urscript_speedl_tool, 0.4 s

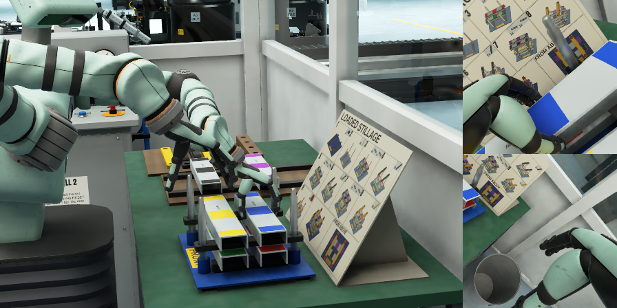R -64 369 1201, -1 100 0, 99 1 17, 81, tips 13 -10 103, 18 89 104, 3 90 105. L 41 548 1556, 2 99 -13, -98 -1 -19, 51, tips 13 -7 105, 18 -70 105, 3 -71 106. Base. Camera 648, -1 26 97, 100 3 0

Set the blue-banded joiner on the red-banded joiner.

speedl(in_tool([0.000, 0.000, 0.000, 0.00, 0.00, 0.00]), a=5) # right
rq_move(0) # right
set_thumb([0.000, 0.000, 0.000]) # right
set_index([0.000, 0.000, 0.000]) # right
set_middle([0.000, 0.000, 0.000]) # right
speedl(in_tool([0.001, -0.001, 0.001, 0.00, 0.00, 0.00]), a=5) # left
rq_move(87) # left
set_thumb([-0.003, 0.048, 0.005]) # left
set_index([0.001, -0.032, 0.003]) # left
set_middle([-0.001, -0.020, 0.002]) # left
set_base([0.000, 0.000, 0.000])
